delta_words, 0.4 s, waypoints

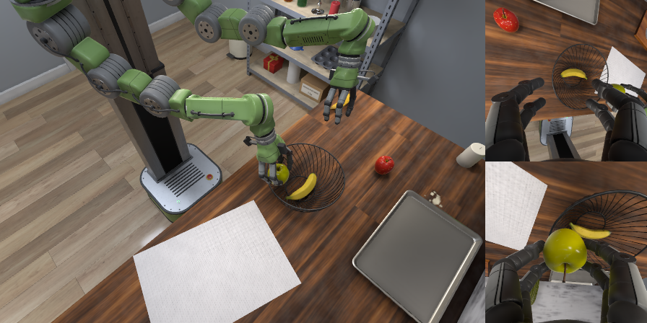R 110 738 448, 32 92 -20, 52 1 85, 57, tips 19 -38 147, 18 35 146, -18 30 146, -18 -31 146. L 300 643 610, -3 90 -44, -62 -37 -70, 73, tips 18 47 147, 18 -42 147, -18 -42 147, -18 42 147. Camera 922, -1 83 56, 100 1 0

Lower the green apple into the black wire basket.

R right 61 up 2 away 61 ccw 5 close 15t500512498i500482496m500486497r500516496 L right 2 near 1 tipnear 1 close 3t500496500i500499500m500499500r500501500
